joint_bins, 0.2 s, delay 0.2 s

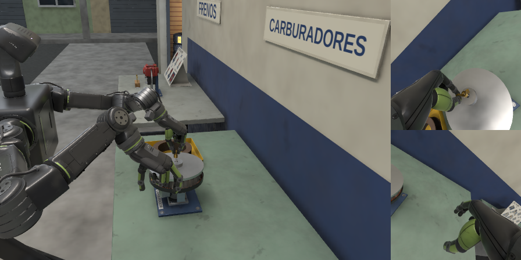R joints 93 76 -75 126 -112 88 -118, 433 -333 250, 0 0 -100, 96 -26 0, 75, tips 15 2 124, 23 92 125, 6 92 125, -10 40 66, -22 39 60. L joints 77 12 -66 93 44 -94 59, 533 -30 203, 0 0 -100, -98 17 0, 0, tips 15 -39 124, 16 -54 125, 7 -45 63, -10 -43 56, -22 -42 51. Torso joints 379. Base. Camera 357 -1095 747, 21 90 -39, 98 -22 1

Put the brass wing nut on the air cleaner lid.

128 128 128 128 128 128 128 199 128 128 128 128 128 128 128 128 128 128 128 128 128 128 128 127 128 128 128 127 129 128 0 128 128 128 128 128 128 128 128 128 128 128 128 128 128 128 128 128 128 128
